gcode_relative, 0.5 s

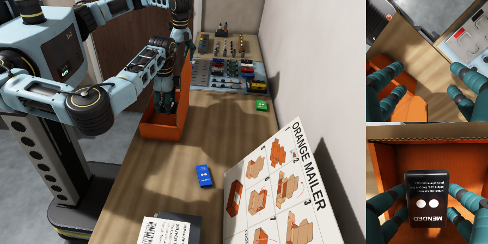R 452 -7 106, 0 0 -100, 3 100 0, 51, tips 19 -33 131, 19 34 131, -19 34 131, -19 -33 131. L 471 244 169, 0 0 -100, 73 68 0, 60, tips 18 38 131, 19 -38 131, -19 -37 131, -19 37 131. Base. Camera 613 -686 634, -11 74 -66, 99 14 0

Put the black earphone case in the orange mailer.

T1 G91 G1 X1.0 Y-0.8 Z-79.4 A-0.2 B0.1 C0.0 S35.9
T2 G91 G1 X0.0 Y0.0 Z0.0 A0.0 B0.0 C0.0 S59.7
